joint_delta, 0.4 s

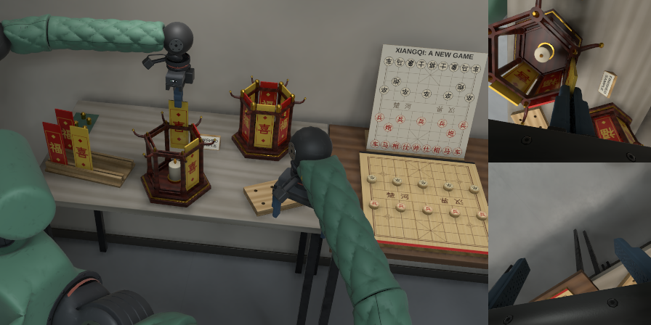R joints 151 79 -121 127 -64 106 -131, 499 -434 300, 0 0 -100, 0 100 0, 110. L joints 119 34 -105 96 113 -90 -9, 786 105 263, 0 1 -100, 92 39 0, 3. Torso joints 461. Base. Camera -432 -790 1256, 68 37 -63, 51 -86 4

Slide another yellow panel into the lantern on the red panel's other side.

R501501500500500501500500 L473505480525472541512497
